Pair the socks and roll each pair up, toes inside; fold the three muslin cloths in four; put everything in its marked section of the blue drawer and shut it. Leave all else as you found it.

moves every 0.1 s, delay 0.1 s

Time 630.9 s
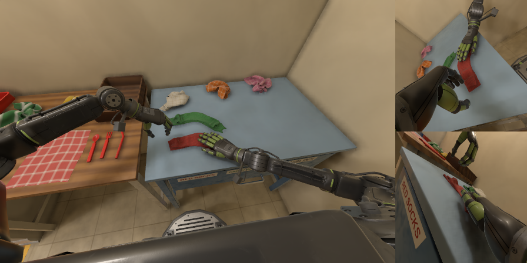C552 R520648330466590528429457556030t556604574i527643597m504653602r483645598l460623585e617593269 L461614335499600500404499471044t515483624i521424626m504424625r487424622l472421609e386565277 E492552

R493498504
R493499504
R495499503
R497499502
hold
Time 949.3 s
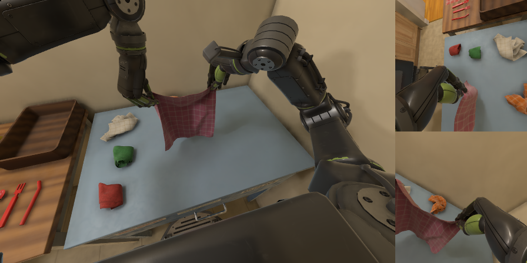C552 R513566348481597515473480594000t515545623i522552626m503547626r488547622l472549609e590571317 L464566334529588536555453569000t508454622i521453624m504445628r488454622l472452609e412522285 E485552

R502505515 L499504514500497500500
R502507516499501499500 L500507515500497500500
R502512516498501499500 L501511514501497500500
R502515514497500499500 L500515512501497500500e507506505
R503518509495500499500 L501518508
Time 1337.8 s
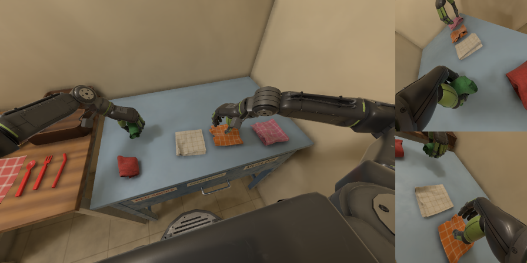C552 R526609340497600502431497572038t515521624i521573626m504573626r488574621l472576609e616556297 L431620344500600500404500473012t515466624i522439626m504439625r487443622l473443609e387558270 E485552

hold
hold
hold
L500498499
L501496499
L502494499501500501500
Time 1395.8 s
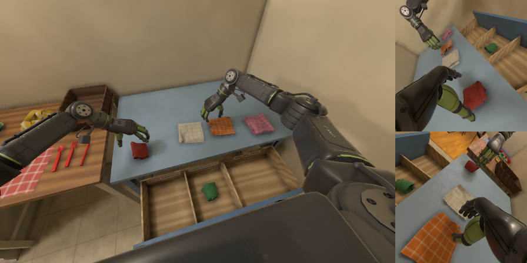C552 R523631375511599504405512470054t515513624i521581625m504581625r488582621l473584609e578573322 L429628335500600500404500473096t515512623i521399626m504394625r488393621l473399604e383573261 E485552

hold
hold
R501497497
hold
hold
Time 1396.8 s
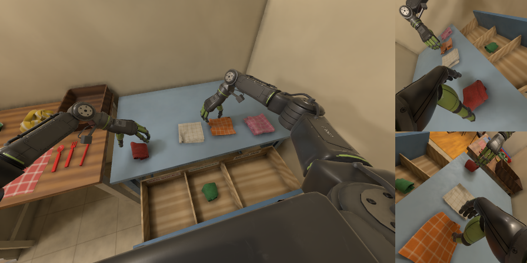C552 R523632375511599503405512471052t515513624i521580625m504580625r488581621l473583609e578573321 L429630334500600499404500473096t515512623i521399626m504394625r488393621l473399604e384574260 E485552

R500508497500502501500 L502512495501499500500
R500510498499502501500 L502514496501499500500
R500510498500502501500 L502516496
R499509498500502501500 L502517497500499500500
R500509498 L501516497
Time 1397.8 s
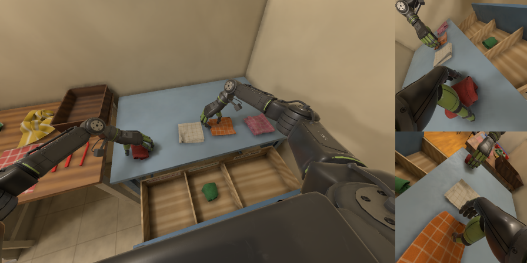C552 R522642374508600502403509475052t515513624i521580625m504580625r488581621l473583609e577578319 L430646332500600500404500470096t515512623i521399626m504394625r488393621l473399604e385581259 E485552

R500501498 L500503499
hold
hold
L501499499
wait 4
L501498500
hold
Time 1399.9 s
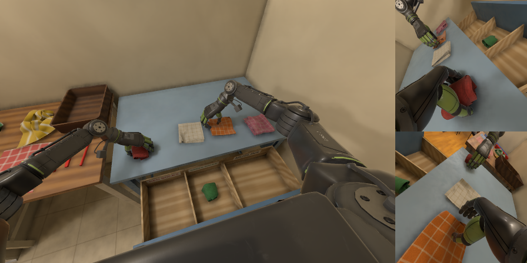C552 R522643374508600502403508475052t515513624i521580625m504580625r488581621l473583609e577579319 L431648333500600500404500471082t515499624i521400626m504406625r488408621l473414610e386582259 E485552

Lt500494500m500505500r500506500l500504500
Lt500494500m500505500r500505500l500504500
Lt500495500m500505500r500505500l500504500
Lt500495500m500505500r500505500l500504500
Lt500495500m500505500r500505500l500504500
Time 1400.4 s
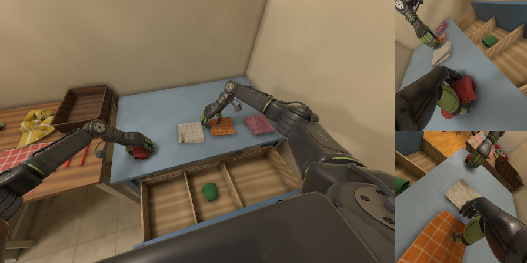C552 R522643374508600502403508475052t515513624i521580625m504580625r488581621l473583609e577579319 L431648333500600500404500471069t515491624i521400626m504414625r488416621l473420609e386582259 E485552

Lt500495500m500505500r500505500l500504500
Lt500496500m500505500r500505500l500504500
Lt500496500m500505500r500505500l500504500
Lt500496500m500505500r500505500l500504500
Lm500505500r500505500l500504500
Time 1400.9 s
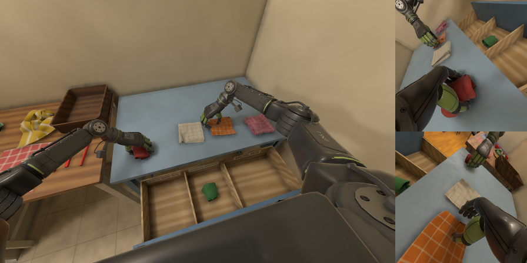C552 R522643374508600502403508475052t515513624i521580625m504580625r488581621l473583609e577579319 L431648333500600500404500471059t515485624i521400626m504421625r488424621l472426609e386582259 E485552

Lt500497500m500505500r500505500l500505500
Lt500497500m500505500r500504500l500505500
Lt500497500m500505500r500504500l500505500
Lt500502500m500505500r500504500l500505500
Lm500505500r500504500l500506500
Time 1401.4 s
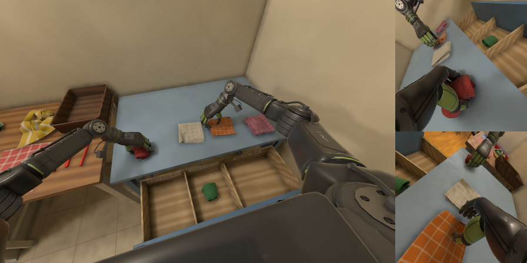C552 R522643374508600502403508475052t515513624i521580625m504580625r488581621l473583609e577579319 L431648333500600500404500471052t515481624i521400626m504429625r488431621l472434609e386582259 E485552

Lm500505500r500504500l500506500
Lm500505500r500504500l500506500
Lm500505500r500504500l500506500
Lm500505500r500504500l500506500
Lm500505500r500504500l500506500
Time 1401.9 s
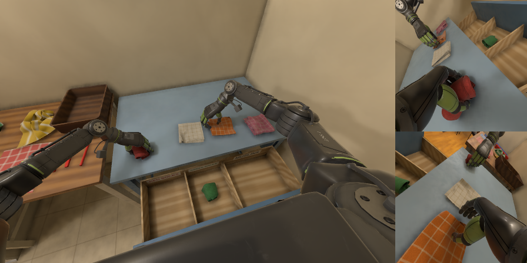C552 R522643374508600502403508475052t515513624i521580625m504580625r488581621l473583609e577579319 L431648333500600500404500471051t515484624i521400626m504437625r488438621l472444610e386582259 E485552

Lm500505500r500504500l501506500
Lm500505500r500504500l501505500
Lm500506500r500504500
Lm500506500r500505500
Lm500506500r500505500
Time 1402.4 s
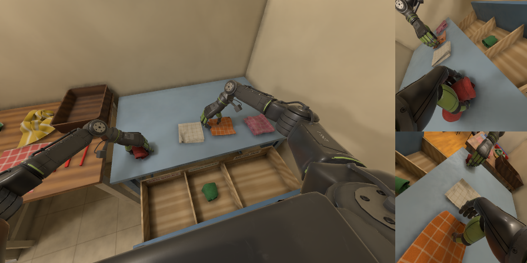C552 R522643374508600502403508475052t515513624i521580625m504580625r488581621l473583609e577579319 L431648333500600500404500471047t515484624i521400626m504443626r488443621l473450610e386582259 E485552

Lm500506499r500505500
Lm500506499r500505500
Lm500506499r500505500
Lt500490499i500499500m500501499r500479500l498483501
Lt501483498i500503501m500502498r500478500l500476500
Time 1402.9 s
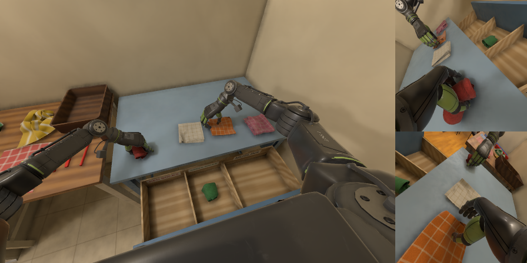C552 R522643374508600502403508475052t515513624i521580625m504580625r488581621l473583609e577579319 L431648333500600500404500471044t515485624i521400626m504451626r488450622l473450610e386582259 E485552

Lt501479496i500507501m500503497
Lt501483497m500505498r500495500l501491499
Lt501487497i500506501m500507498r500501500l500499499
Li500503500r500503500l500502499
Lt500490498i500503500m501510497l500502500
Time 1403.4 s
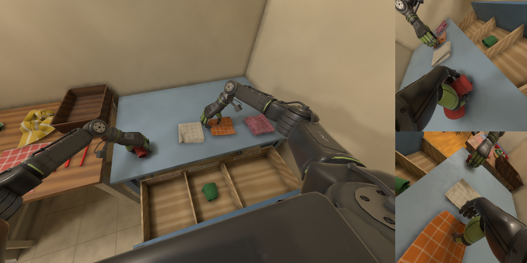C552 R522643374508600502403508475052t515513624i521580625m504580625r488581621l473583609e577579319 L431648333500600500404500471025t517469623i521408628m503449626r488430622l472429609e386582259 E485552

Lr500502500l500502500
Li500501500r500502500
Lt500489497i500502500r500502500l500502500
Li500502499r500502500
Lm501509495
Lt499489496i500501499r500501500l500501500
Lt499488496i500501500r500502500l500502500
hold
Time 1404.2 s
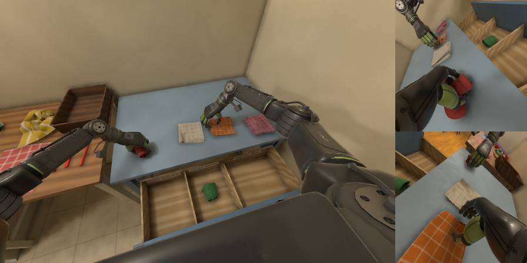C552 R522643374508600502403508475052t515513624i521580625m504580625r488581621l473583609e577579319 L431648333500600500404500471020t517467623i521413626m503449627r488435622l472433609e386582259 E485552

Li500501500
hold
hold
Ll500501500
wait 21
L500498498
L500497498
L500494499t499489497
L500491499
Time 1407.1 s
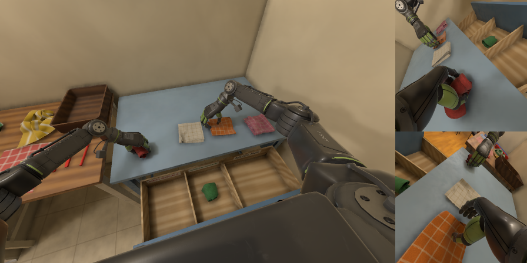C552 R522643374508600502403508475052t515513624i521580625m504580625r488581621l473583609e577579319 L431647332500600500404500471020t517466623i520414626m503449627r488436622l472435609e386582259 E485552

L501489499500499501500
L501488498t499489497i500501500r500501500e497492501
L501486498e497491501
L501484499
R500499499 L502485498t499489496l500501500
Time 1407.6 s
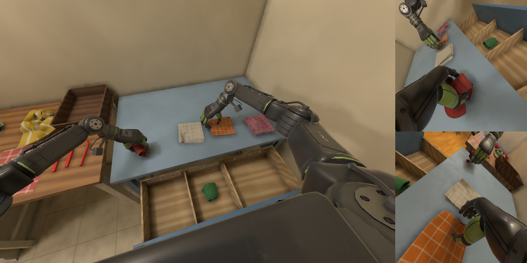C552 R522643374508600502403508475052t515513624i521580625m504580625r488581621l473583609e577579319 L431641332499600500405499470019t517465623i520415626m503448627r488437622l472435609e384579258 E485552

L501487498i500501500r500501500
L501489498
L500491499
L500493499
hold
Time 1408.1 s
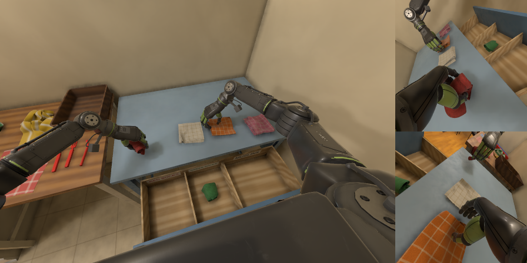C552 R522643374508600502403508475052t515513624i521580625m504580625r488581621l473583609e577579319 L431636332499600500405499470017t518464622i520416626m503448628r488438622l472436609e383576258 E485552

L501497499
hold
L500499499
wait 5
L502498497
L503497494
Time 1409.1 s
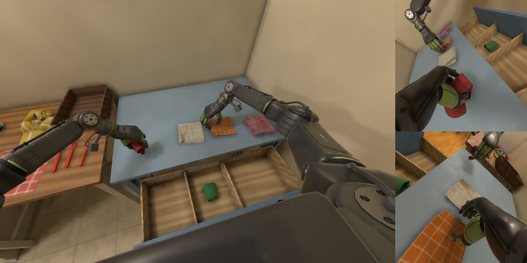C552 R522643374508600502403508475052t515513624i521580625m504580625r488581621l473583609e577579319 L431635332500600500405499470017t518464622i520416626m503448628r488438622l472436609e383576258 E485552

L504496490
L506495487
L509495483
L512496479
L514496475
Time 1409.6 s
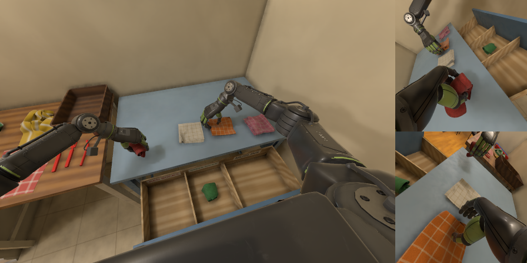C552 R522643374508600502403508475052t515513624i521580625m504580625r488581621l473583609e577579319 L435633325499600500405499470017t518464622i520416626m503448628r488438622l472436609e380575253 E485552

L515496472501500499500e492496487
L516498470e492496486
L517500469e494498487
L518504468
L517506469
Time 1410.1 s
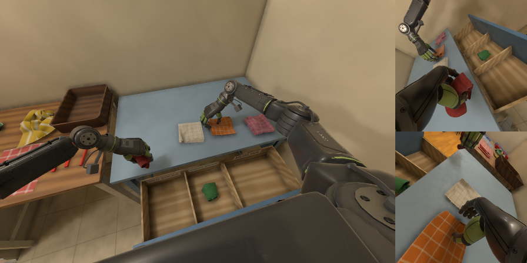C552 R522643374508600502403508475052t515513624i521580625m504580625r488581621l473583609e577579319 L443633312500600501405500470017t518464622i520416626m503448628r488438622l472436609e376573246 E485552

L516509469
L516512470
L515515471
L514516472
L512519475
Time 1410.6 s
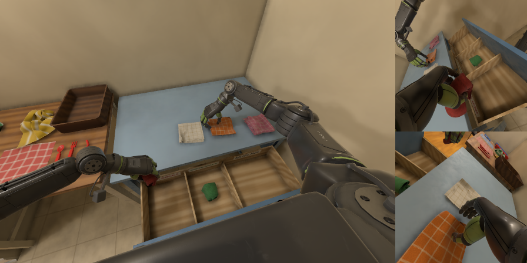C552 R522643374508600502403508475052t515513624i521580625m504580625r488581621l473583609e577579319 L452639296500600501405500470017t518464622i520416626m503448628r488438622l472436609e375576240 E485552

L511523477
L510526480
L508528482
L506530485
L506531487
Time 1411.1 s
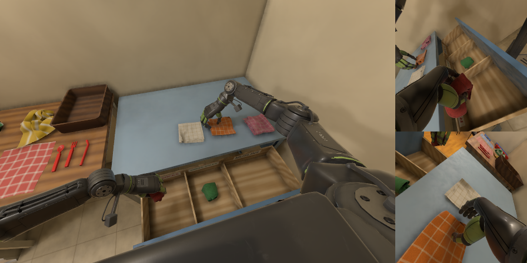C552 R522643374508600502403508475052t515513624i521580625m504580625r488581621l473583609e577579319 L457652284500600500405500470017t518464622i520416626m503448628r488438622l472436609e376582236 E485552

L505532490
L503533493e508513503
L502534494
L501532495
L501528496
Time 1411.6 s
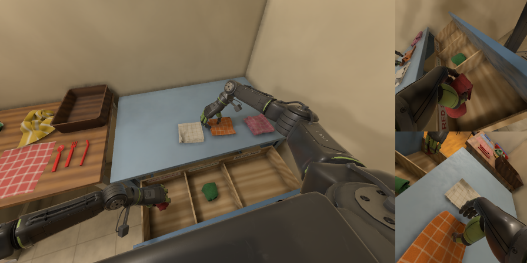C552 R522643374508600502403508475052t515513624i521580625m504580625r488581621l473583609e577579319 L459673279500600500405500470017t518464622i520416626m503448628r488438622l472436609e381592236 E485552

L501524497
L501519498
L501515499
L500510500
L500506500
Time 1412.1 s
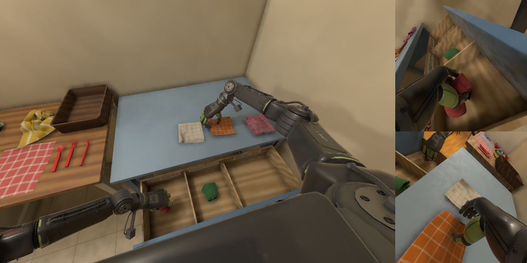C552 R522643374508600502403508475052t515513624i521580625m504580625r488581621l473583609e577579320 L460684279500600500405500470017t518464622i520416626m503448628r488438622l472436609e384596237 E485552

L500502499
hold
L500499499
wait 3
L501500500
L502502501
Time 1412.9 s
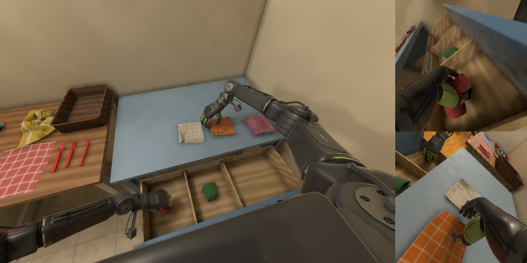C552 R522643374508600502403508475052t515513624i521580625m504580625r488581621l473583609e577579319 L460686279500600500405500470017t518464622i520416626m503448628r488438622l472436609e385597237 E485552

L502503501
L502504501
L502504502
L503504502
L502503502
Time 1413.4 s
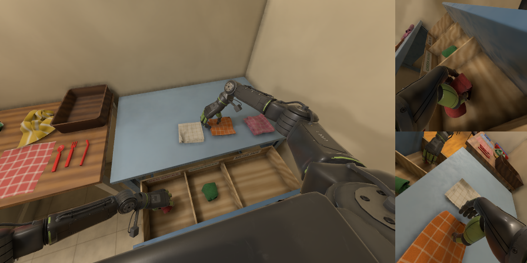C552 R522643374508600502403508475052t515513624i521580625m504580625r488581621l473583609e577579319 L461688280500600500405500470017t518464622i520416626m503448628r488438622l472436609e386598238 E485552

L502503501500501501500
L503503502
L503504502500500500500
L502504502
L502503502
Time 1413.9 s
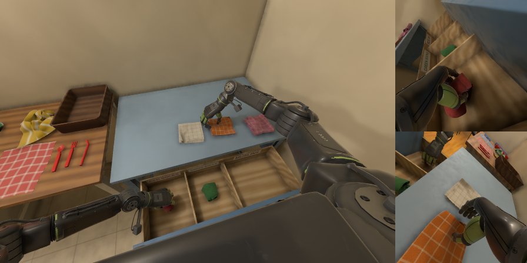C552 R522643374508600502403508475052t515513624i521580625m504580625r488581621l473583609e577579319 L462691282500600500404500470017t518464622i520416626m503448628r488438622l472436609e389600240 E485552

L503503502
L503503502
L503503502
L503503503
L502503503
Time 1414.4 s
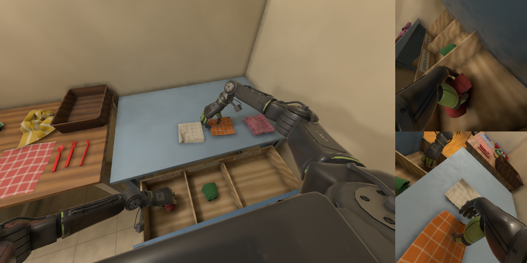C552 R522643374508600502403508475052t515513624i521580625m504580625r488581621l473583609e577579319 L463693283500600500404500470017t518464622i520416626m503448628r488438622l472436609e391602242 E485552

L503502503
L503502502
L503503502
L503503502
L503502502
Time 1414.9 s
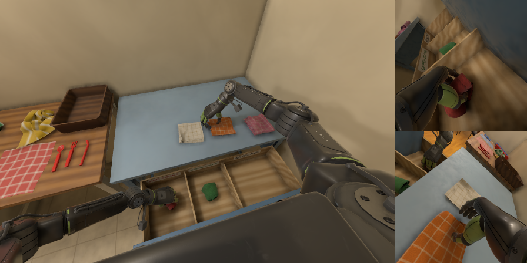C552 R522643374508600502403508475052t515513624i521580625m504580625r488581621l473583609e577579319 L465695285500600500404500470017t518464622i520416626m503448628r488438622l472436609e392603244 E485552

L502501502
L501501501
hold
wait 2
Lt499492498i500499500m501507496r500498500l500498500
L500499500t498509503i500493500m500487501r499485503l499488501
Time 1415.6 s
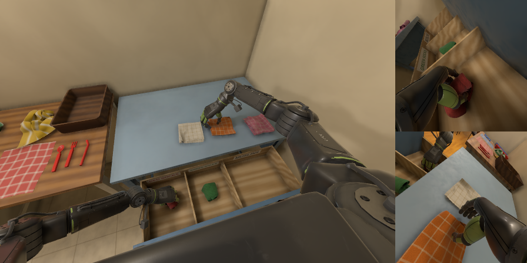C552 R522643374508600502403508475052t515513624i521580625m504580625r488581621l473583609e577579319 L466696286500600500404500470017t518464622i520416626m503448628r488438622l472436609e394604245 E485552

Lt497532504i500488500m500467502r500469502l498473499
Lt498541501i501483498m501456499r500463499l499470496
L500499499t499537497l501476493
Lt500520497i500493499m501482497r500486497l502487494
Lm500490497r500495499
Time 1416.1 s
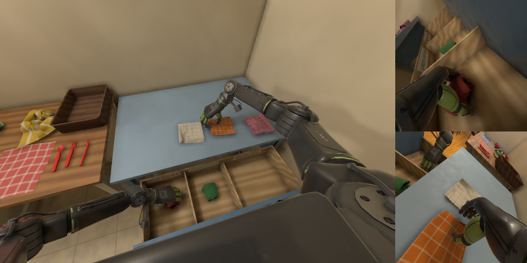C552 R522643374508600502403508475052t515513624i521580625m504580625r488581621l473583609e577579319 L465696286500600500404500470091t515506624i521398625m504404627r487399622l471401605e394603245 E485552

Ll501499499
Lm500496499l500501501
Ll500501501
hold
L500500499l500499499
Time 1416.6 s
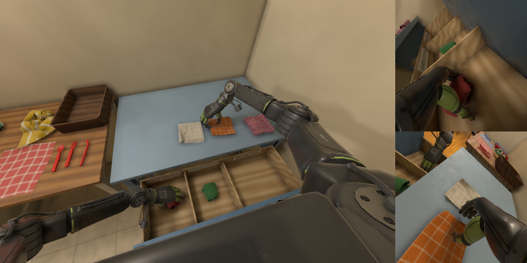C552 R522643374508600502403508475052t515513624i521580625m504580625r488581621l473583609e577579319 L465696286500600500405500470096t515511623i521396625m504396625r487395622l472399604e393603245 E485552

Ll500498499
hold
hold
hold
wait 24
L500497499
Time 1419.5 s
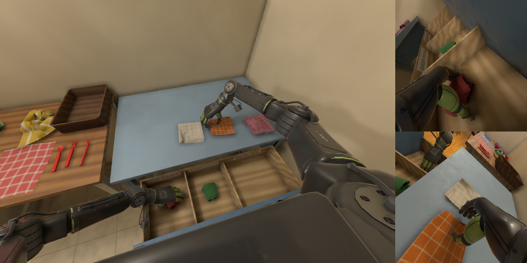C552 R522643374508600502403508475052t515513624i521580625m504580625r488581621l473583609e577579319 L465696286500600500405500470096t515511623i521396625m504396625r487395622l472397603e394604245 E485552

L500495499
L500493499
L500490499
L500487499
L501484499
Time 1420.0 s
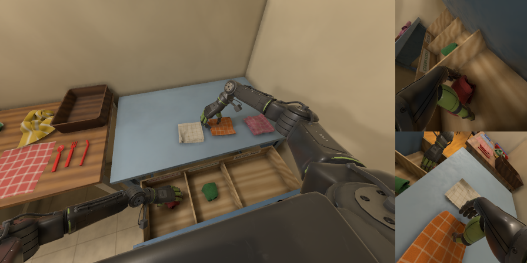C552 R522643374508600502403508475052t515513624i521580625m504580625r488581621l473583609e577579319 L465693286500600500405500470096t515511623i521396625m504396625r487395622l472397603e392603244 E485552

L501481499
L500479499
L500478499
L500478498
L501480498
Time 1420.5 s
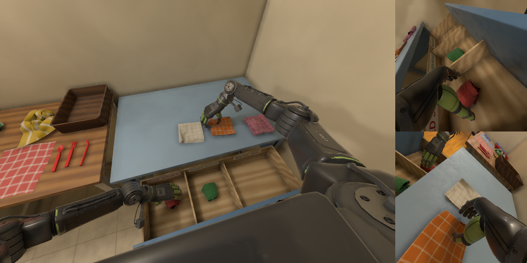C552 R522643374508600502403508475052t515513624i521580625m504580625r488581621l473583609e577579319 L466681286500600500404500470096t515511623i521396625m504396625r487395622l472397603e388598242 E485552

L501483499
L500486499499500500500
L500489499
L500492499
L500495499
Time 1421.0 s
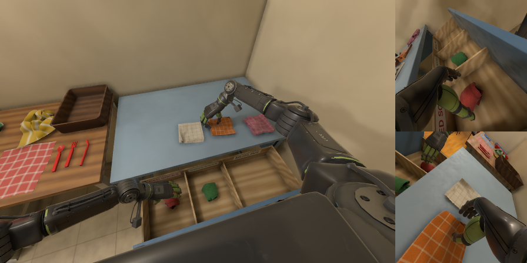C552 R522643374508600502403508475052t515513624i521580625m504580625r488581621l473583609e577579319 L466675285500600500404500470096t515511623i521396625m504396625r487395622l472397603e386596242 E485552

L500497499
hold
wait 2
L500497499
L500493500
L500488500
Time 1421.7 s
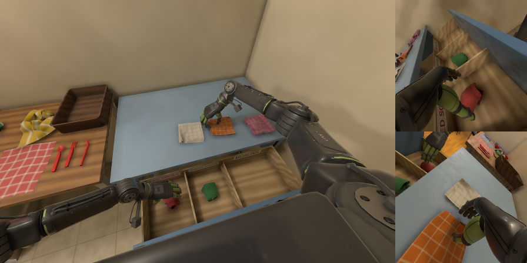C552 R522643374508600502403508475052t515513624i521580625m504580625r488581621l473583609e577579319 L466673285500600499404500470096t515511623i521396625m504396625r487395622l472397603e385595241 E485552

L500484500
L499478501
L498474502e493487503
L498470503e492485504
L497466505e492484504
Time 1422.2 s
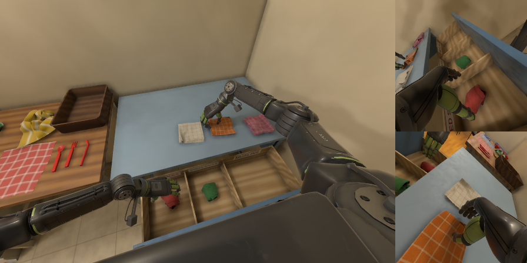C552 R522643374508600502403508475052t515513624i521580625m504580625r488581621l473583609e577579319 L465664286500600500404500470096t515511623i521396625m504396625r487395622l472397603e383591242 E485552

L496464508e491483504
L495464510
L494465512
L493468513
L493472513
